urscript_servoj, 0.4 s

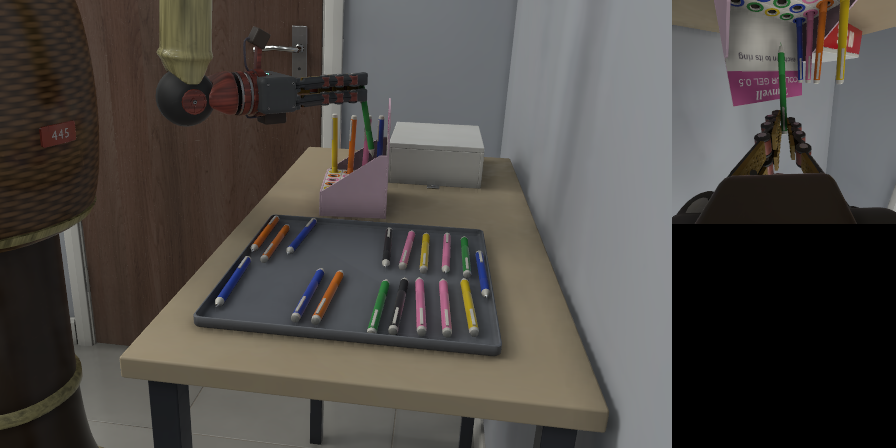R joints -18 28 79 75 146 93 -2, 511 325 205, 61 80 0, -80 61 -1, 9. Torso joints 420. Base. Camera 893 -656 347, -36 87 -34, 92 39 2
servoj([-0.3197, 0.4945, 1.3849, 1.3171, 2.5399, 1.6238, -0.0393])
rq_move(237)
set_torso([0.420])
set_base([0.000, 0.000, 0.0000])

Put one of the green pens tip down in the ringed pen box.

servoj([-0.4171, 0.6356, 1.3678, 1.1801, 2.6724, 1.6911, 0.0035])
rq_move(254)
set_base([0.000, 0.000, 0.0002])
